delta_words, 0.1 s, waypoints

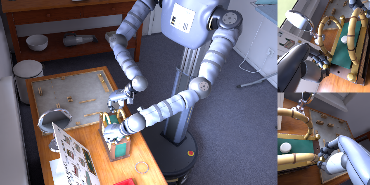R -21 1055 1034, 0 100 0, -97 0 23, 10, tips 16 34 125, 24 58 125, 6 60 126, -10 42 57, -22 41 52. L -20 1055 836, 0 100 1, 92 0 -38, 8, tips 17 -35 124, 24 -58 126, 6 -58 125, -10 -41 57, -21 -41 52. Base. Camera 1202, 6 67 74, 100 -9 0

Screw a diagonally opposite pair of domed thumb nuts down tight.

R away 1 tipaway 0 close 10t500512496i498495498m500493497r500500500l500501499 L right 1 up 1 tipaway 0 close 8t499490497i498507498m500503499r500500500l500499498 B500500500
